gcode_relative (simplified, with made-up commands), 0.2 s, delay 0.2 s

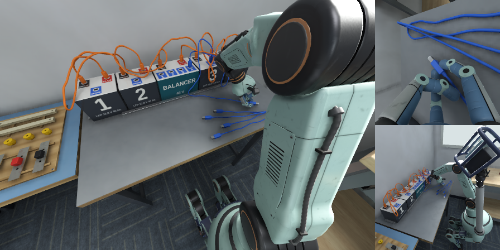R 371 -284 28, -34 -55 -77, 41 65 -64, 18, tips 0 28 102, 15 4 148, -7 -1 146. Base. Camera 88 180 448, 54 -24 -81, -41 -91 0

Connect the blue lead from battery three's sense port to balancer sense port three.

G91 G1 X-3.5 Y10.9 Z32.1 A-0.5 B-6.6 C-5.8 S3.1
